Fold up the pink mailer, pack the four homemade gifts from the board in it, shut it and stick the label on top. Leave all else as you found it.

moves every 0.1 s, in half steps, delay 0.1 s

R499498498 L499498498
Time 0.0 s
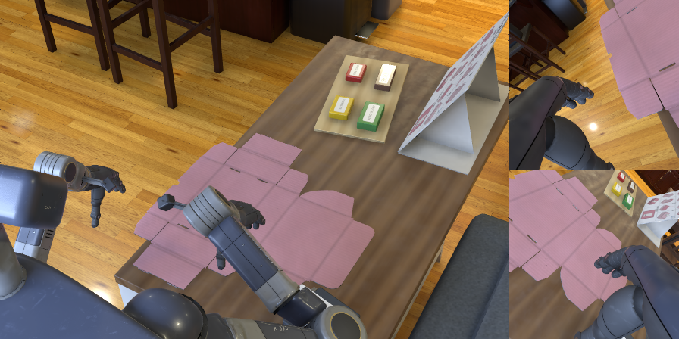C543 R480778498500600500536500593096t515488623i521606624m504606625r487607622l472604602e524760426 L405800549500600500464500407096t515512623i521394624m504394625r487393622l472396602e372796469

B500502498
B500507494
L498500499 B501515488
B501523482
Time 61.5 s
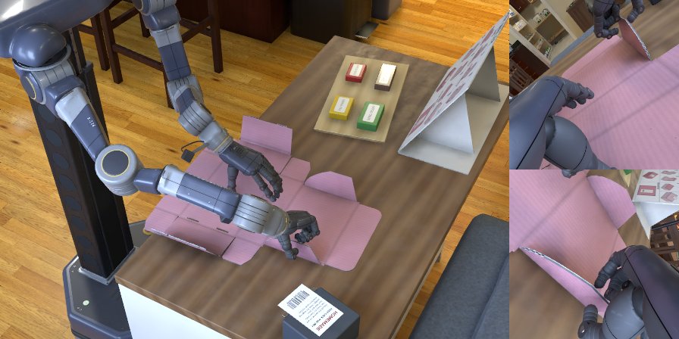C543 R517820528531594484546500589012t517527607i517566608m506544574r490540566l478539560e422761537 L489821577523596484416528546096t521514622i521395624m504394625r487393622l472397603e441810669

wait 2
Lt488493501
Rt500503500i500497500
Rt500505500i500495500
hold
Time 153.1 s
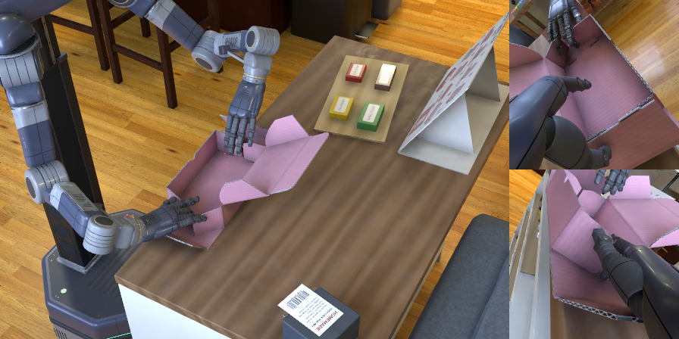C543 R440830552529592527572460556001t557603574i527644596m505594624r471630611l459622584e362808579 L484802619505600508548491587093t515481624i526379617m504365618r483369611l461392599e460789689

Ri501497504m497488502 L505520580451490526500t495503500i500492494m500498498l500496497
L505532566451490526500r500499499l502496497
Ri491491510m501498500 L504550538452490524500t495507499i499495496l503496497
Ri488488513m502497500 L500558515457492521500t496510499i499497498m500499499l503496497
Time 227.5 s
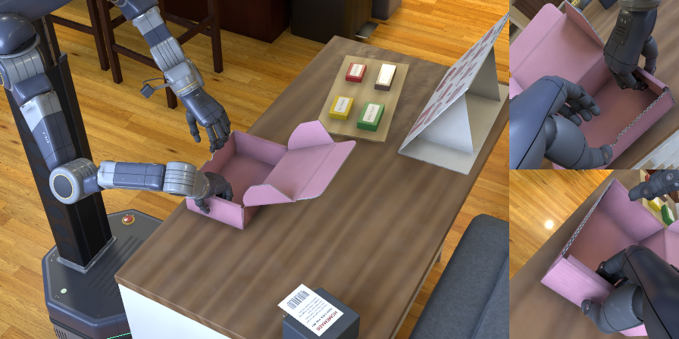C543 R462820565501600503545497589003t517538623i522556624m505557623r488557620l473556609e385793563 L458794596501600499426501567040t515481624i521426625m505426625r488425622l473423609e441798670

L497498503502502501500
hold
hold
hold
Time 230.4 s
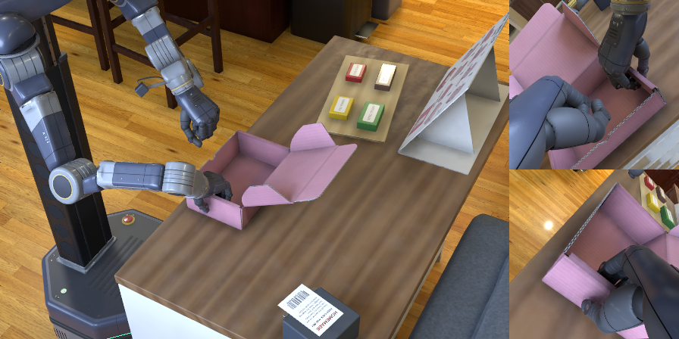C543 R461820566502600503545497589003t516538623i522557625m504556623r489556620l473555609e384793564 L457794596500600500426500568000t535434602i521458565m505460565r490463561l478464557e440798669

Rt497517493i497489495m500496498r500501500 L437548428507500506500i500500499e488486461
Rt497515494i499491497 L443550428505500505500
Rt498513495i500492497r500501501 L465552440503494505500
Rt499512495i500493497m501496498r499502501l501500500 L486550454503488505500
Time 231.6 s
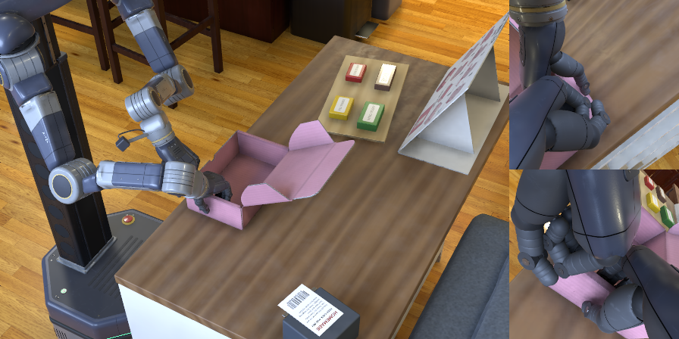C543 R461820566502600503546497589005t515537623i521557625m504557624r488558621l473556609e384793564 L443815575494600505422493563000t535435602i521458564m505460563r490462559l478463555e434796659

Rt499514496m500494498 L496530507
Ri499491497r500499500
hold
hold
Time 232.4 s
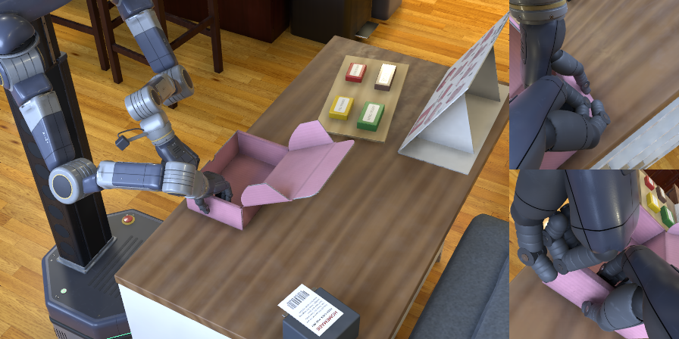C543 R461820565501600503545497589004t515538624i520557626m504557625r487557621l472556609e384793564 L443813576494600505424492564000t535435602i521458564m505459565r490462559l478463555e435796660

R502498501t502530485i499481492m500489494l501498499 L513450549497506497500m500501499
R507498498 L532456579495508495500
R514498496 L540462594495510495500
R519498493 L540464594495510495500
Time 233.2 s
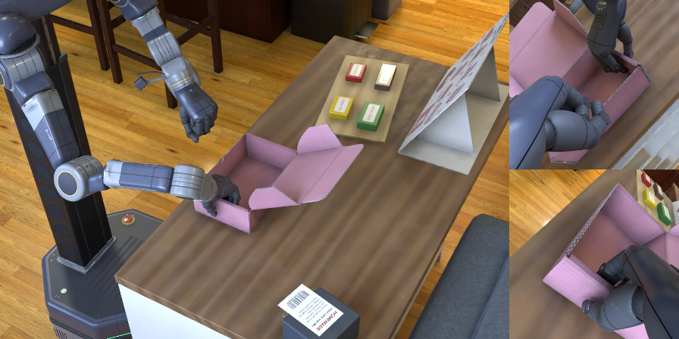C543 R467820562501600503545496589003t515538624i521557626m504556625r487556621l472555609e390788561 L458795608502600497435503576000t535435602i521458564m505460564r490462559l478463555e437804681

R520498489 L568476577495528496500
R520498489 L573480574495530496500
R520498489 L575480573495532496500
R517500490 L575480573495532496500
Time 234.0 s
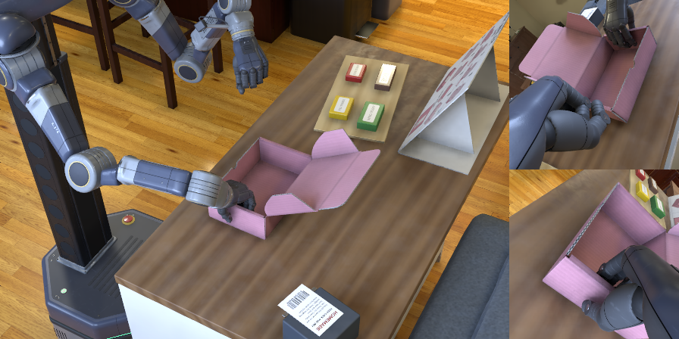C543 R475820557501600503545497589003t515538624i521557626m504556625r487556621l472556609e397781560 L488786638504599488474513596000t535435602i521458564m505460564r490462559l478463555e446801695

hold
hold
Rt502530485i499480491m500487493l501499500
R499498502
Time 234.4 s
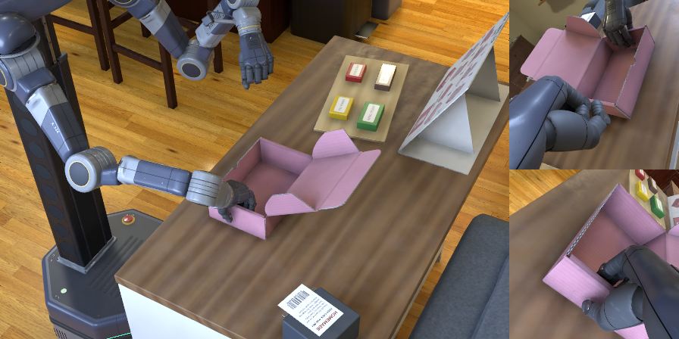C543 R475820557502600503545497589003t515538624i521557626m504556625r487556621l472555609e397781560 L490786640503599487476514596000t535435602i521458564m505460564r490462559l478463555e447800696

hold
R500498500500498500500i494479490l501499500 L498500499
hold
hold
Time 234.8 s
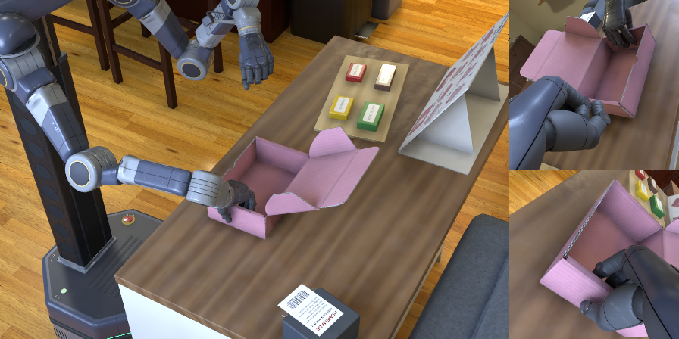C543 R476820557502600503545497589003t517537624i525556625m503555624r487556621l473555609e397780560 L490786640503599487476514596000t535435602i521458564m505460564r490462559l478463555e447800696

Rt503532485i501482493r500499500l499499500
hold
Rt501517494i500491497m501494497l499500500
Rt498500500i495498499m500499500l501500500
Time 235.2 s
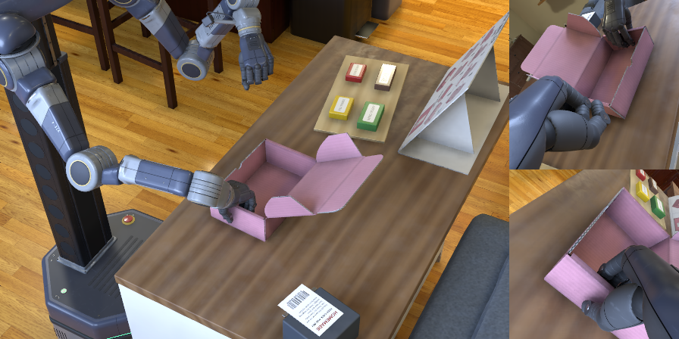C543 R476820557501600503545497589003t516538624i523557626m503555624r487555621l473554609e397780560 L490786639503599487476514596000t535435602i521458564m505460564r490462559l478463555e447800696

Rt498498500i495501499m500501500r500502500l501502500
Rt499497499i498502499m500503499r500503500l501504500
Rt500497499i499503499m500504499r500505500l500505500
Rt500493500i500507500m500508501r500508500l499510500
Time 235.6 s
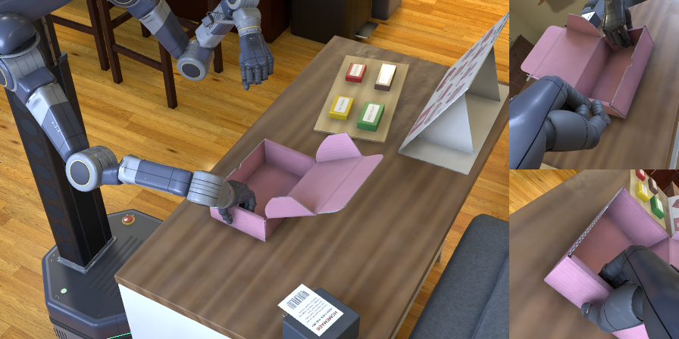C543 R476820557501600503545497589009t514534624i517559625m502557624r487557621l474557609e397780560 L490786639503599487476514596000t535435602i521458564m505460564r490462559l478463555e447800696

Rt500490500i502510500m501510501r500510500l499513500
Ri503508500m501508501r500509501l499511500
Rt501496500l500507500
Rm501502500l500503500
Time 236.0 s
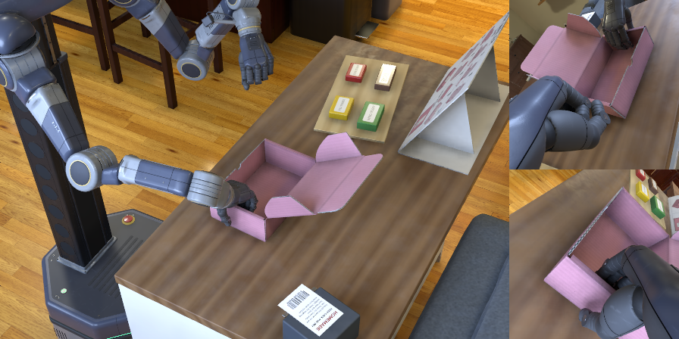C543 R476820557502600503545497589028t514525624i519568625m503568625r487568621l473570609e397780560 L490786639503599487476514596000t535435602i521458564m505460564r490462559l478463555e447800696

Ri501500500r500501500
hold
R498498501
R498494501500502500500
R498482501501506498500
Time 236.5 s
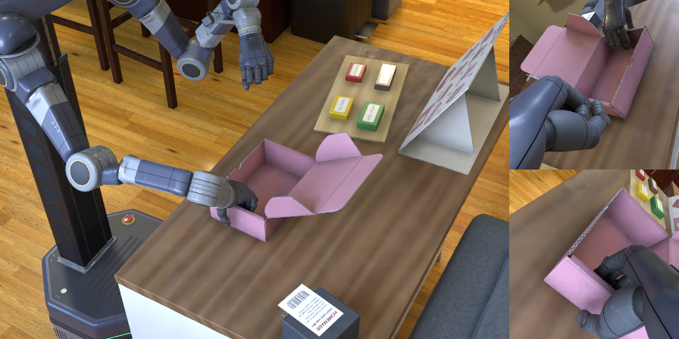C543 R476820557501600503545497589029t515525624i521569625m504569625r487569622l473572609e397780560 L490786639503599487476514596000t535435602i521458564m505460564r490462559l478463555e447800696

R496468501502512499500
R490446506502518499500
R482426514503522497500e475512491
R470420517502530499500
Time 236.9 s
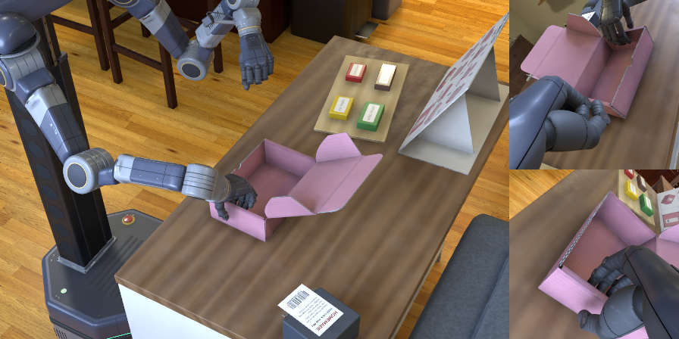C543 R475810558503600504554495584029t515525624i521569625m504569625r487569622l473572609e393783559 L490786639503599487476514596000t535435602i521458564m505460564r490462559l478463555e447800696

R464428517502542499500
R461438514502552499500
R458446509502558501500
R452452501502556501500
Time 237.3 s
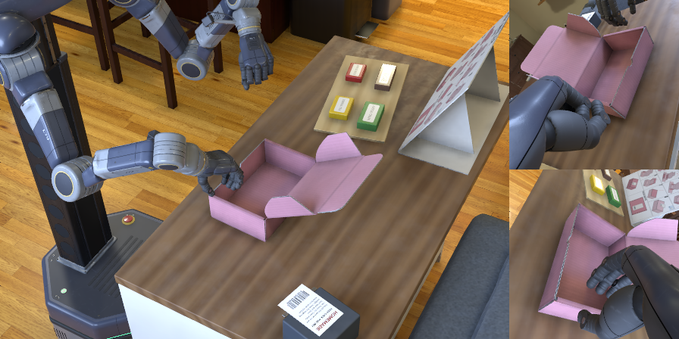C543 R467795561506600504580493560029t515525624i521569625m504569625r487570622l473572609e385790561 L490786639503599487476514596000t535435602i521458564m505460564r490462559l478463555e447800696

R442460492500550500500
R429468480500542500500 L498498499
R414478466501536498500
R404484457501530496500
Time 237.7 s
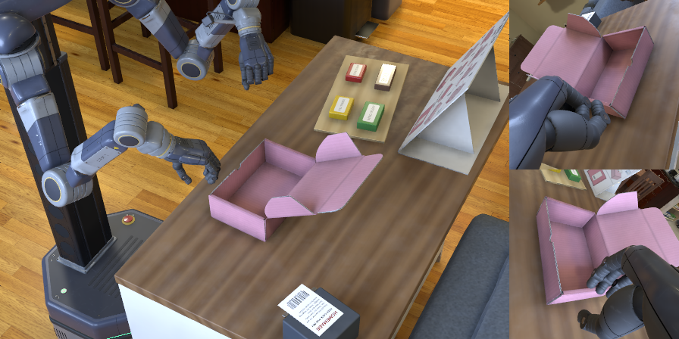C543 R456788558508600502595492531029t515525624i521569625m504569625r487570622l473572609e378795563 L490786639503599487476514596000t535435602i521458564m505460564r490462559l478463555e447800695

R399488453501526498500
R398490451501526498500
R398490449501526498500e445512503
R396490448499524498500e426504492
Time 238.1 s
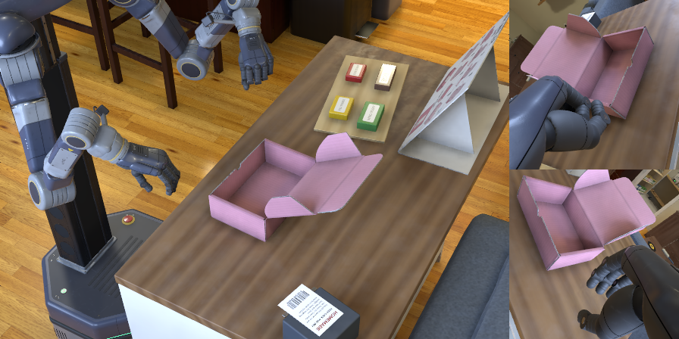C543 R431785546512599500599488505029t515525624i521569625m504569625r487570622l473572609e364801566 L490786639503599487476514596000t535435602i521458564m505460564r490462559l478463555e447800695

R394492450499524498500e412498488
R396490450501524498500e405494490
R398490449501526498500e404486496
R396490450501526498500e403484506
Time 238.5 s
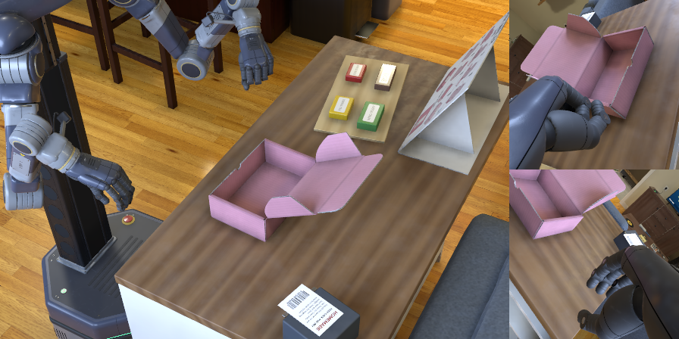C543 R408783534514599497598486486029t515525624i521569625m504569625r487570622l473572609e343800564 L490786639503599487476514596000t535435602i521458564m505460564r490462559l478463555e447800695

R396490450501526496500e422488513
R396490450501526496500e448494517
R398490451499526498500e465496513
R421492463499520498500e477496508
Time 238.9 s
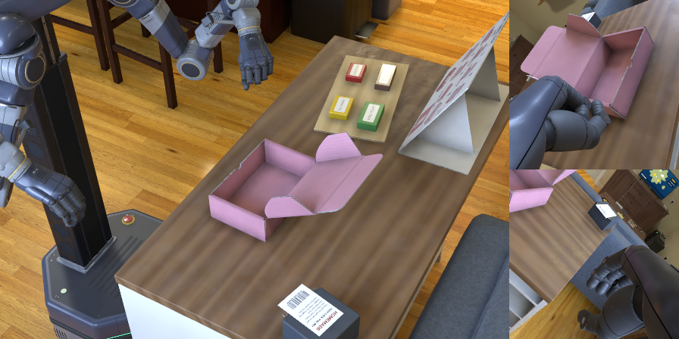C543 R388781524516599495594483469029t515525624i521569625m504569625r487570622l473572609e332798567 L490786639503599487476514596000t535435602i521458564m505460564r490462559l478463555e447800695

R463496483e489496503
hold
R501498502499500502500
hold
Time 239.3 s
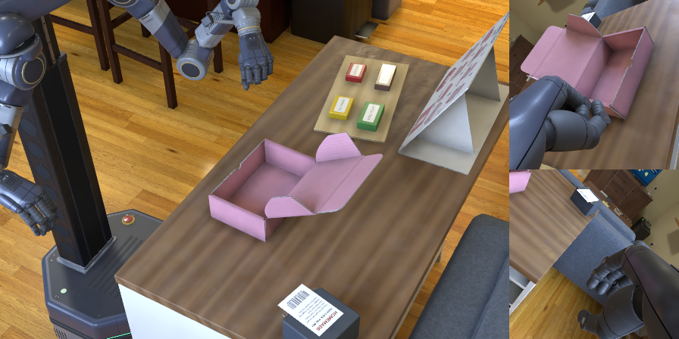C543 R378780519516598493590482461029t515525624i521569625m504569625r487570622l473572609e328798568 L490786639503599487476514596000t535435602i521458564m505460564r490462559l478463555e447800695

Lt499501502i500502504m500500501
Lt499512511i499505524m500502511r500502504l501500501
Lt493538524i500488552m500490541r500504524l502505511
Lt484564521i502450558m499459557r498475557l500494540
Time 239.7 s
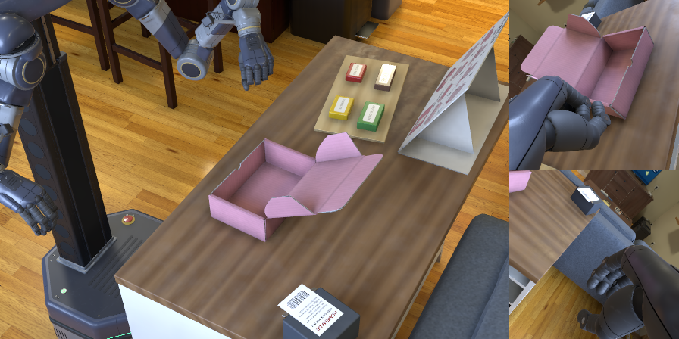C543 R378780519516598493590483461029t515525624i521569625m504569625r487570622l473572609e328797568 L490786639503599487476514596000t535443609i520464578m505462571r490464562l478463556e447800695

Lt484558510i503437538m499435546r497437557l495460552
Lt487541498i500448507m499445520r498435535l493429533
Lt493519496l495443509
Li499491497m500489499r500483498l497470493
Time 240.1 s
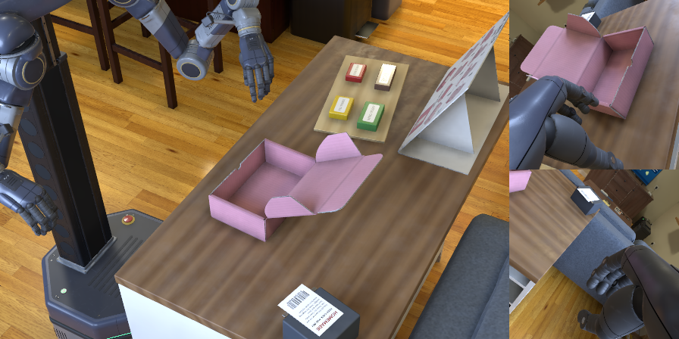C543 R378780519516598493590483461029t515525624i521569625m504569625r487570622l473572609e328797568 L490786639503599487476514596085t519504626i522403627m504404626r488413624l476427610e447800695

Lr500490498l499490495
B501500500
Ll499496498 B509500498
B523500496
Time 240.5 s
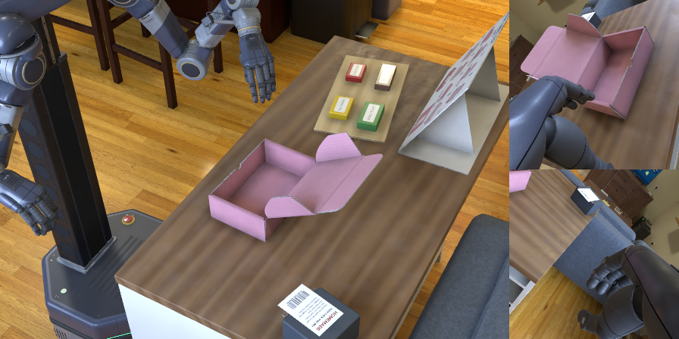C543 R378780519516598493590483461029t515525624i521569625m504569625r487570622l473572609e330797567 L490785639504599487476514596096t515512623i521398625m504394625r488394622l472397603e448800695

B535499494
B543499493
R507504496 B545499492
B540499493
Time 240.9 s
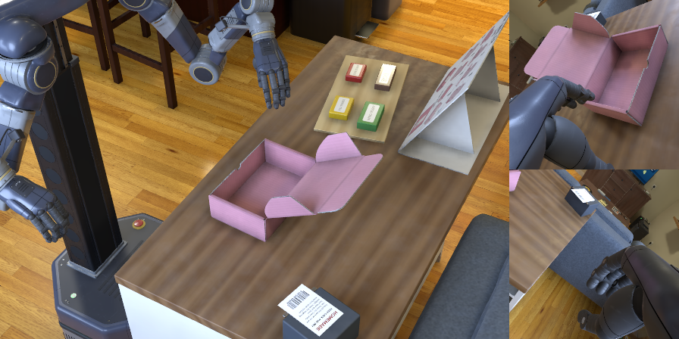C543 R388780512516598493590482459029t515525624i521569625m504569625r487570622l473572609e339797562 L501786630503599486478514597096t515512623i521398625m504394625r488393621l472396602e460800687

B529499495
B515500497
hold
hold
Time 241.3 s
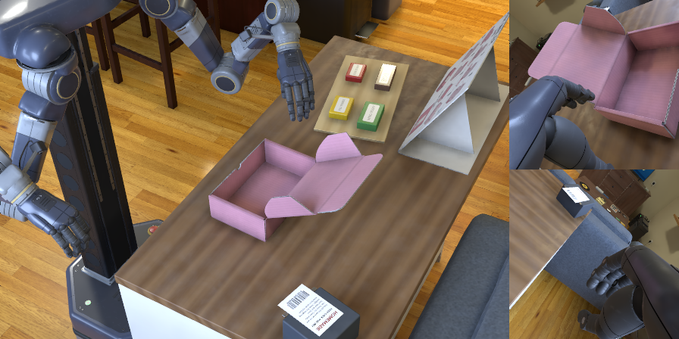C543 R397780504515599493589483458029t515525624i521569625m504569625r487570622l473572609e349798556 L513786620503599487480513597096t515512623i521398625m504394625r488393621l472396602e472800679

hold
hold
hold
hold
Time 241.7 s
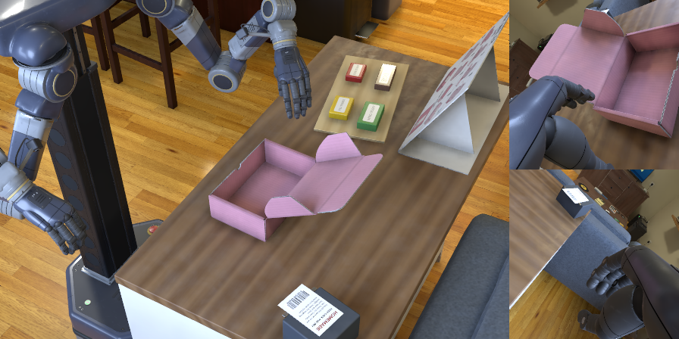C543 R396780505516598493589483458029t515525624i521569625m504569625r487570622l473572609e349798556 L512786621503599487480514597096t515512623i521398625m504394625r488393621l472396602e471800679

hold
hold
hold
hold
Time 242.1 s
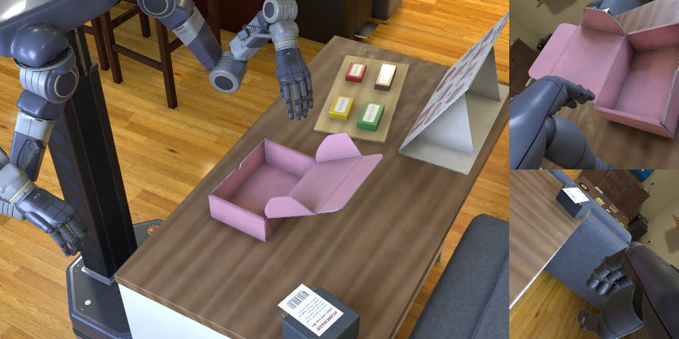C543 R396780505516598493589483458029t515525624i521569625m504569625r487570622l473572609e349798556 L512786621503599487480514597096t515512623i521398625m504394625r488393621l472396602e471800679

hold
hold
L546510527501476502500t500491501i500506500m500509500r500509500l501506503
L593520553505452504500i500510500m500512500r500512500l501509505
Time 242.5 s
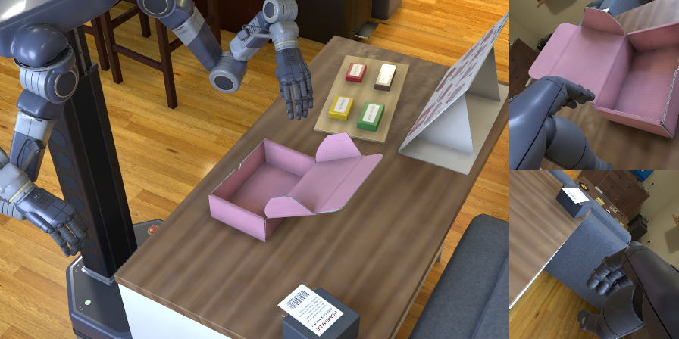C543 R397780504516598493589483458029t515525624i521569625m504569625r487570622l473572609e349798556 L512786621503599487480514597096t515512623i521398625m504394625r488393621l472396602e471800679

L608522561505446505500t500492501m500512500r500512500
L610524560505444505500t500494500i500502499m500505500r500505500l500505503
L610524560507444504500t500495501i500501500m500501500r500503500
L608522559508444502500t500485501i500506501m500503500
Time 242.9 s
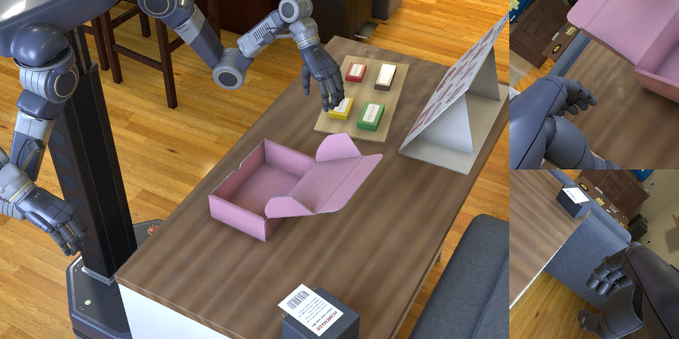C543 R397780505516598493589483458029t515525624i521569625m504569625r487570622l473572609e349798556 L535791633502600492444508582080t515502624i521408625m504406625r488406621l472405607e474798681

L608522559506444502500t500497500i500502500m500501500
L606524559505444504500t500491500i500505500m500503500
L595530554505450504500t500506499i500497499m499500500
L577540542504460501500i500497500
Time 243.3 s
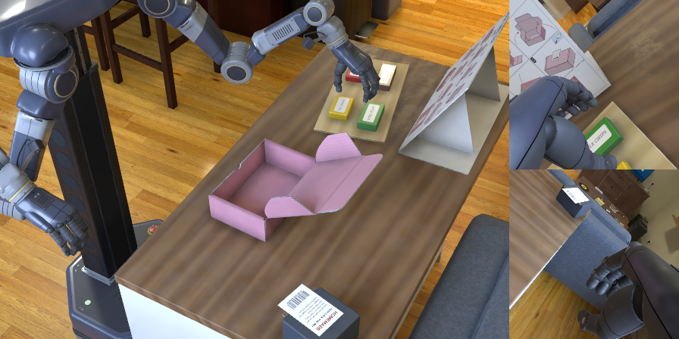C543 R397780505516598493589483458029t515525624i521569625m504569625r487570622l473572609e349798556 L559796646501600497414502552068t515493625i521411626m504408625r488408621l473408608e480793682

L547558526502476499500
L518568511502490499500
L501546502m501500500
hold
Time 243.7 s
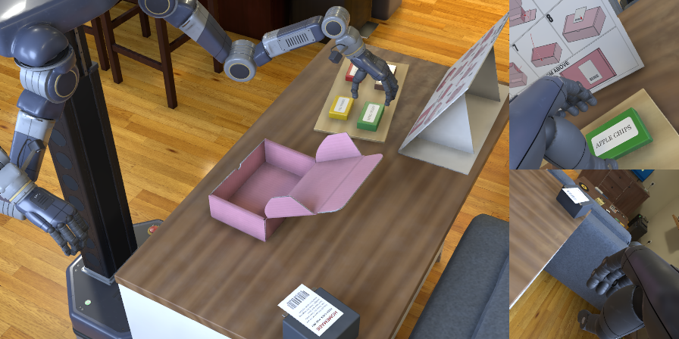C543 R397780505516598493589483458029t515525624i521569625m504569625r487570622l473572609e349798556 L570809653499600500406499534074t515498624i521408626m503408625r488408621l473408608e480793681

hold
hold
L500528500
L501556498
